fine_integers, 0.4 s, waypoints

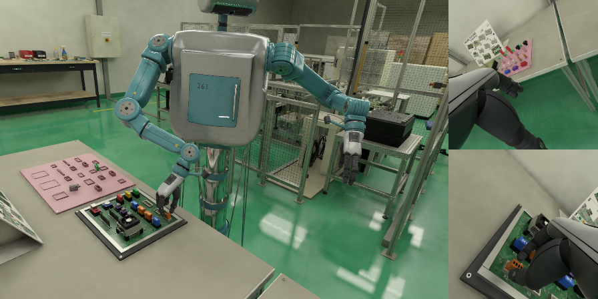R 374 -86 35, 5 -3 -100, 84 -54 6, 7, tips 15 31 124, 15 63 125, 7 44 68. L 256 492 229, 0 0 -100, -100 0 0, 96, tips 15 12 123, 21 -106 124, 4 -106 125. Base. Camera 1145 243 622, -91 -16 -38, -20 98 6
37446,-8576,3482,27149,14797,497,749,1512,3072,12425,1541,6280,12528,678,4362,6776,25619,49153,22922,22198,-22215,12,9600,1515,1196,12310,2121,-10564,12425,412,-10618,12530,0,0,0

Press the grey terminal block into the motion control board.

36592,-13357,6197,28553,11815,435,1185,1494,2784,12403,1538,6590,12528,656,4334,7396,25616,49140,22926,22198,-22218,13,9600,1514,1196,12310,2121,-10564,12425,412,-10618,12530,1,3,0
